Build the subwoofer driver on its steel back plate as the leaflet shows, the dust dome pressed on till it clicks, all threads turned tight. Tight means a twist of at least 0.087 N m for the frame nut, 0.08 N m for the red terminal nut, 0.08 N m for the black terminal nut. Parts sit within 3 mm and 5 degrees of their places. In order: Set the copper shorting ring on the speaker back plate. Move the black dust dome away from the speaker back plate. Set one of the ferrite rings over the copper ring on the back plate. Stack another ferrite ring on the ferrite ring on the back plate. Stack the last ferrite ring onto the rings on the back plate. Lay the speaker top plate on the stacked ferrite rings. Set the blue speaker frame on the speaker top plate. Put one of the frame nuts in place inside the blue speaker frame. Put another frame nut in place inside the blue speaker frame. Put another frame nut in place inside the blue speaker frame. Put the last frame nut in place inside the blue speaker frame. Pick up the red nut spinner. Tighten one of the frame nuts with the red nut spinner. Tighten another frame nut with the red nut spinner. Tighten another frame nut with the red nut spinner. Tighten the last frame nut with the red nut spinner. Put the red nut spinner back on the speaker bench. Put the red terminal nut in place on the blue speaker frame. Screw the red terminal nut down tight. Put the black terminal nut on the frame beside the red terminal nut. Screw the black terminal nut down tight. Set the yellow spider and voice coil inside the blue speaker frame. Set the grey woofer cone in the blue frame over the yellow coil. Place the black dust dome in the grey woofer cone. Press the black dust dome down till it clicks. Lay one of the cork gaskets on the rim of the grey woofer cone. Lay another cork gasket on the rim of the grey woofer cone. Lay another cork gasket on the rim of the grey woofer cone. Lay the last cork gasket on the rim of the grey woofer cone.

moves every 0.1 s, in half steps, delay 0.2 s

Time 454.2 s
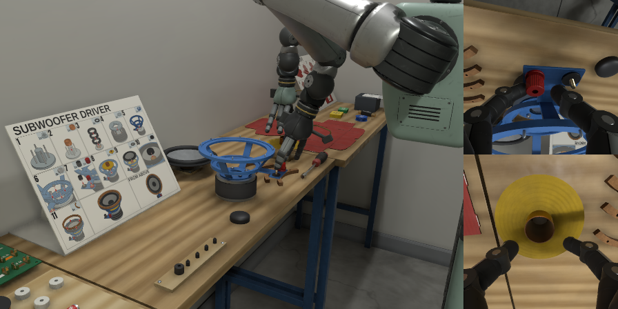C519 R547609633500600499454500411048t500466645i523603629m500532647r477599632e618514632 L539609538467594507464494407024t500520645i523404634m500478648r477402633e521494499

L474504517i500499499m500501500r500496496e492506494
L461500505i500498498r500493494e481500481
L474494492r500496497e483496480
L503492478r500496496e495494491
L528494476e505496503
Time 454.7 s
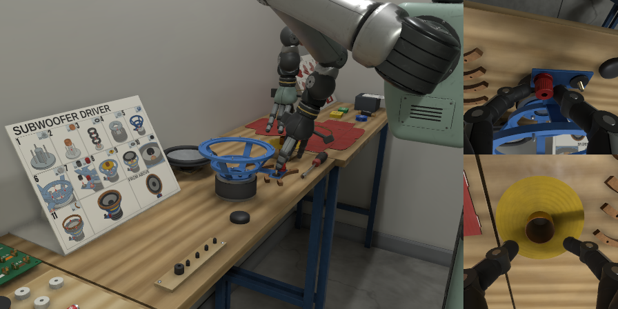C519 R547609632500600499454500411048t500466645i523603629m500532647r477599632e617514632 L536610541467594507464494407021t500521645i523399631m500482647r477400632e519494498

L540500488m500501499e514502516
L528502503
L498504518
L474504517
L464498506
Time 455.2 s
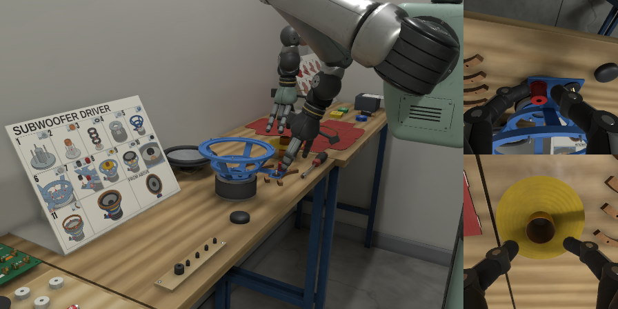C519 R548609632500600499454500411048t500466645i523603629m500532647r477599632e618515632 L542609540466594507464494407021t500520645i523398629m500481646r477398629e522495501

L477494493
L502492476
L526494477
L539500489
L528504503
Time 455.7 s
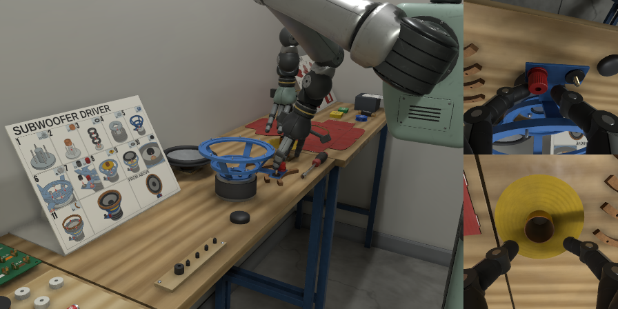C519 R547609633500600499454500411048t500466645i523603629m500532647r477599632e618515632 L537609539467594507464494407024t500520645i523398629m500478647r477398629e519494498

L499504517
L474502517m500501500
L463498504e486496484
L474496492e488490483
L503492478
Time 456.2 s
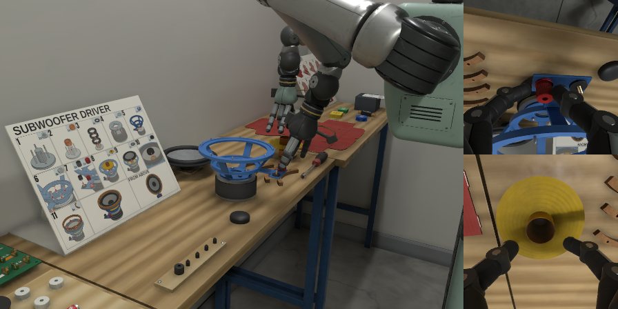C519 R548609632500600499454500411048t500466645i523603629m500532647r477599632e617515632 L538610541466594506464493407022t500522646i523398629m500482646r477398629e520495499

L526494477
L540500488
L528504503
L499504517
L474502517
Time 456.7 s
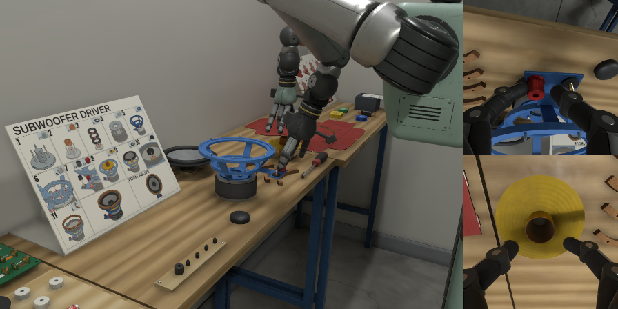C519 R548609633500600499454500411048t500466645i523603629m500532647r477599632e618514632 L541609538467594507464494407022t500520645i523398629m500481647r477398629e522494501

L464498506
L474494492
L503492478
L526494477
L540500488
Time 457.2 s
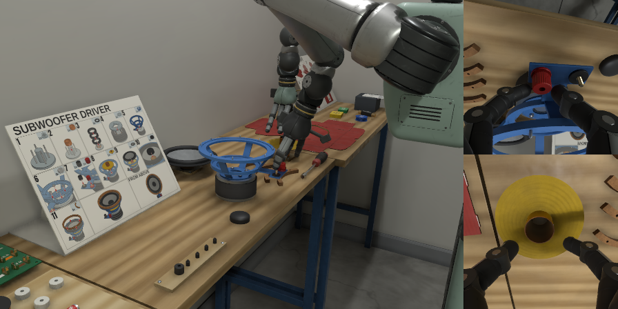C519 R547609632500600499454500411048t500466645i523603629m500532647r477599632e618515632 L536609540467594507464494407021t500520645i523398629m500482647r477398629e519494498

L528504503e517502520
L498504518
L474502517
L464498506
L475494494
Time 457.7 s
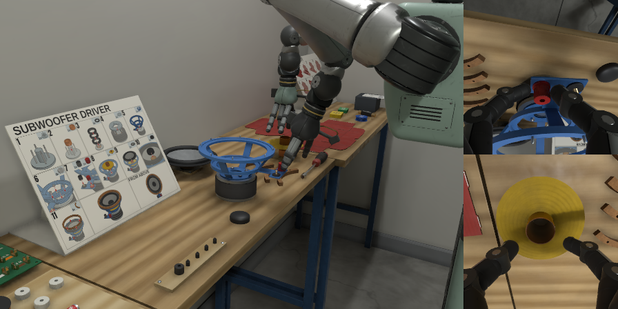C519 R548609632500600499454500411048t500466645i523603629m500532647r477599632e618515632 L540610541466594506464493407022t500521645i523398629m500482647r477398629e521495500

L502494476
L528494476
L540498488
L528504503
L498506518
